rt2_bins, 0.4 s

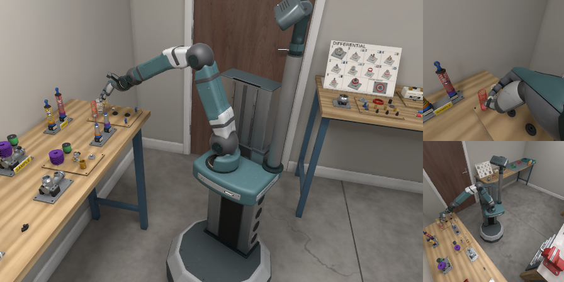R 170 -623 112, 55 -38 -74, -57 -82 0, 1, tips 15 36 124, 16 60 125, 7 44 69. Base. Camera 968 582 790, -68 -49 -54, -61 79 6

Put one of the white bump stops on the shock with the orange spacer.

0 175 179 160 129 129 152 254 128 128 128 128 128 128 128 128 128 128 128 128
